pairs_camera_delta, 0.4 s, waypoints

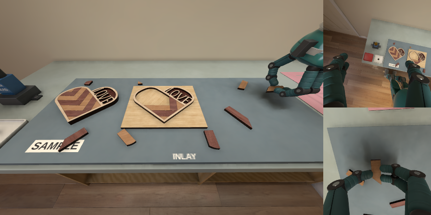R 341 -55 321, 1 63 78, 6 78 -63, 13, tips 0 -17 130, 12 13 131, -12 13 131. L -433 -277 -88, -7 35 93, 99 -12 12, 126, tips 0 75 145, 12 -74 147, -12 -74 147. Base. Head 0 45. Camera 238, 0 -71 -71

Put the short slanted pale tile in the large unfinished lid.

R: position x=-99 y=-4 z=-12 rotation rx=+11.7 ry=+13.8 rz=+23.9 grip=-13 thumb thumb_x=+0 thumb_y=+4 thumb_z=-2 index index_x=+0 index_y=-3 index_z=-1 middle middle_x=+0 middle_y=-3 middle_z=-1 | L: position x=+0 y=+0 z=+0 | head pan=+0.1 tilt=-0.1
